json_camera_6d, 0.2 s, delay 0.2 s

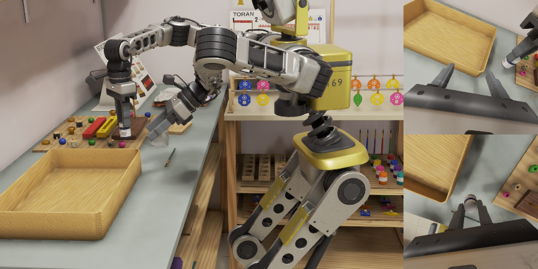R -230 -40 1637, 4 95 31, -54 -24 81, 29. L -138 -9 1530, -76 64 11, -11 -30 95, 74. Base. Camera 591, -4 -95 -31
{"right": {"position": [-0.230, -0.040, 1.637], "rotation": [-0.843, 0.198, -0.500, -0.537, -0.239, 0.809], "gripper": 0.029}, "left": {"position": [-0.138, -0.009, 1.530], "rotation": [-0.644, -0.705, -0.298, -0.114, -0.296, 0.948], "gripper": 0.074}, "base": [0.000, 0.000, 0.000]}

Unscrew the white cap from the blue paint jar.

{"right": {"position": [-0.224, -0.031, 1.639], "rotation": [-0.961, 0.122, -0.247, -0.272, -0.285, 0.919], "gripper": 0.000}, "left": {"position": [-0.142, 0.011, 1.622], "rotation": [-0.545, -0.775, -0.319, -0.133, -0.295, 0.946], "gripper": 0.061}, "base": [0.000, 0.000, 0.000]}
